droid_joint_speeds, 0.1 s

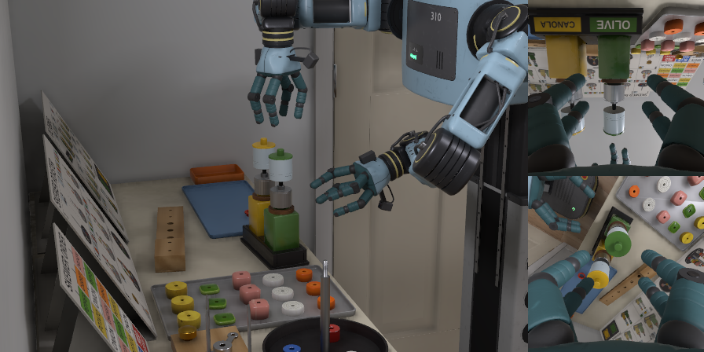R joints 91 11 -79 85 90 -101 44, 457 16 1124, 0 0 -100, 87 50 0, 56, tips 19 -36 131, 19 36 131, -19 36 131, -19 -36 131. L joints 46 19 -116 119 -32 -110 17, 356 26 943, 94 0 -33, 0 100 0, 67, tips 19 42 131, 19 -42 131, -19 -42 131, -19 41 132. Torso joints 787. Base. Camera 1055 1568 1521, -33 -90 -30, -94 35 -2

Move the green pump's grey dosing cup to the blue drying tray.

[0.00, -0.01, 0.00, -0.01, 0.00, 0.00, 0.00, 0.50, 0.000, 0.000, 0.000, 0.000, 0.000, 0.000, 0.000, 0.000, 0.000, 0.000, 0.000, 0.000, -0.13, 0.07, 0.08, -0.04, -0.21, 0.11, -0.10, 0.40, 0.000, 0.000, 0.000, 0.000, 0.000, 0.000, 0.000, 0.000, 0.000, 0.000, 0.000, 0.000, -0.002, 0.000, 0.000, 0.00]
